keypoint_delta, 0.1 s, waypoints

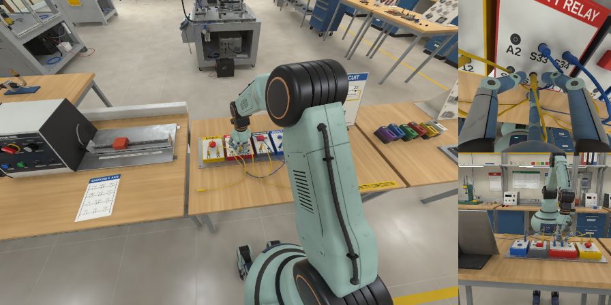R 60 638 490, 5 100 0, 99 -5 -10, 29, tips 0 -25 147, 18 11 146, -19 11 147. Base. Camera 716, 0 81 58, 100 0 0

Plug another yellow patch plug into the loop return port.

R506499500493498501485502501t500503499i501501500m500500500 B500500500
